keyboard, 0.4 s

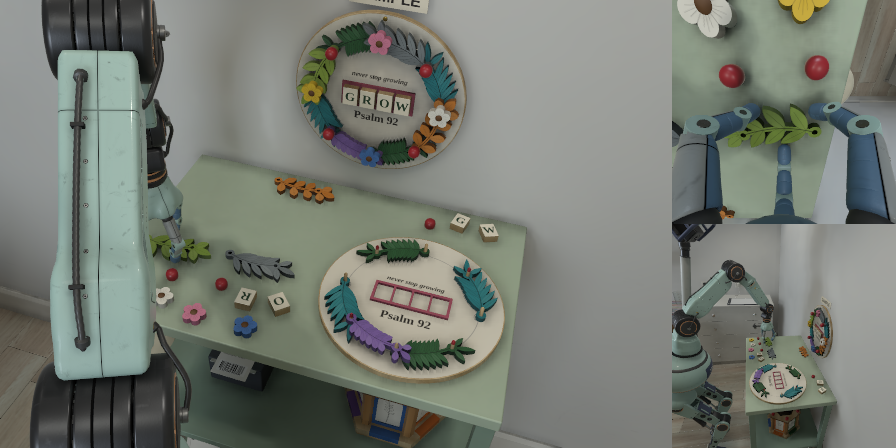R -279 797 819, 0 100 1, -67 0 74, 63, tips 0 -39 147, 34 20 146, -34 20 146. Base. Camera 812, 3 67 74, 100 -4 0

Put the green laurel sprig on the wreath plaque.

> x16 thumb 0 7 0 index -7 -4 0 middle 8 -5 0
